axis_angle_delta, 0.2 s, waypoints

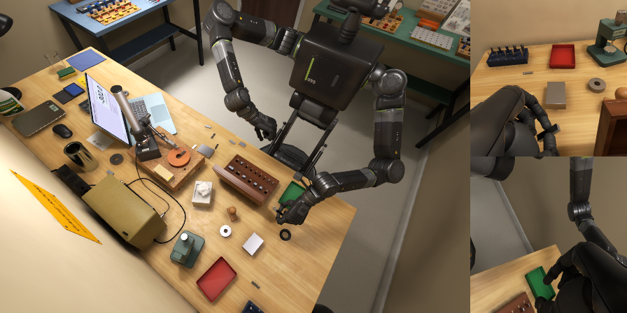R 389 -60 996, 7 20 -98, -53 84 13, 9, tips 15 30 124, 16 63 126, 6 43 74, -10 40 66, -21 39 59. L 579 141 865, 8 -49 -87, -96 -26 6, 0, tips 17 -35 106, 19 -55 108, 7 -45 63, -10 -43 55, -22 -42 51. Base. Camera 926 139 1712, -45 -29 -84, -59 80 4

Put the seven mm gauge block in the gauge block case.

right position: -0.2 0.3 0.0; rotation: -0.43 -0.28 -0.86 6.0; thumb: 0.0 0.0 0.0; index: 0.0 0.0 0.0; middle: 0.0 0.0 0.0; ring: 0.0 0.0 -0.1; little: 0.0 0.0 0.0
left position: -3.9 -2.7 1.4; rotation: -1.00 0.01 0.09 11.1; thumb: 0.0 -0.5 -0.2; index: 0.1 0.6 -0.3; middle: 0.0 0.0 0.0; ring: 0.0 0.0 0.0; little: 0.1 0.1 0.1
base: 0.0 0.0 0.0
